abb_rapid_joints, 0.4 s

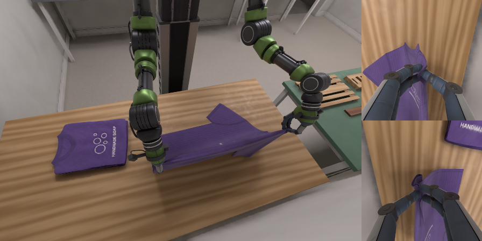R joints 10 26 70 12 -57 161, 688 -310 1033, 0 0 -100, -99 -10 0, 0, tips 0 -11 145, 12 5 146, -12 7 146. L joints 10 26 69 13 -57 160, 691 312 1032, 0 0 -100, 99 -11 0, 0, tips 0 7 145, 12 -7 146, -12 -7 146. Torso joints 839. Base. Camera 892 -325 1663, -49 22 -84, 29 95 8
T_ROB_R: MoveAbsJ [10.3,25.9,69.9,12.4,-57.2,160.7], vmax, fine, tool0;
T_ROB_R: g_MoveTo 0.0;
T_ROB_R: Set_thumb [0.0,-11.0,144.6];
T_ROB_R: Set_index [11.5,5.4,146.1];
T_ROB_R: Set_middle [-11.5,6.7,146.3];
T_ROB_L: MoveAbsJ [10.4,26.4,69.0,12.5,-57.0,160.1], vmax, fine, tool0;
T_ROB_L: g_MoveTo 0.0;
T_ROB_L: Set_thumb [0.0,6.9,144.6];
T_ROB_L: Set_index [11.5,-6.6,146.5];
T_ROB_L: Set_middle [-11.5,-7.1,146.2];
Set_torso [838.9];
Set_base [0.0,0.0,0.0];

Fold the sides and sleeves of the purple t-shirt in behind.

T_ROB_R: MoveAbsJ [10.3,25.9,69.6,12.4,-57.0,160.6], vmax, fine, tool0;
T_ROB_R: Set_thumb [0.0,19.1,125.7];
T_ROB_R: Set_index [11.5,-18.1,132.3];
T_ROB_R: Set_middle [-11.5,-18.1,132.2];
T_ROB_L: MoveAbsJ [10.4,26.5,68.7,12.6,-56.7,160.0], vmax, fine, tool0;
T_ROB_L: g_MoveTo 0.3;
T_ROB_L: Set_thumb [0.0,-22.6,125.7];
T_ROB_L: Set_index [11.5,18.4,132.3];
T_ROB_L: Set_middle [-11.5,17.1,132.9];
Set_torso [843.7];
